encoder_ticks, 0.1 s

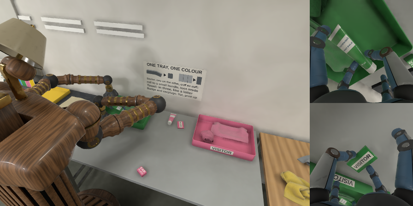R joints 32 84 -104 130 76 -84 23, 458 -29 902, 0 0 -100, 24 97 0, 50, tips 0 -34 179, 115 0 177, 0 35 179, -127 0 170. L joints 28 83 -98 84 80 -79 56, 775 93 888, 7 1 -100, -100 2 -7, 32, tips 0 26 178, 115 0 177, 0 -26 179, -116 0 177. Torso joints 322. Base. Camera -354 -724 1908, 76 27 -60, 33 -94 -1
2407,3004,870,3523,2917,1096,2315,50,0,-34,179,115,0,177,0,35,179,-127,0,170,2362,2996,931,2999,2960,1146,2689,32,0,26,178,115,0,177,0,-26,179,-116,0,177,322,0,0,2048

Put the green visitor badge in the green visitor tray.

2404,3013,869,3507,2921,1110,2233,35,0,-26,175,115,0,177,0,24,174,-128,0,170,2356,2983,919,2986,2946,1165,2689,18,0,18,175,115,0,177,-1,-15,173,-116,0,177,322,0,0,2048
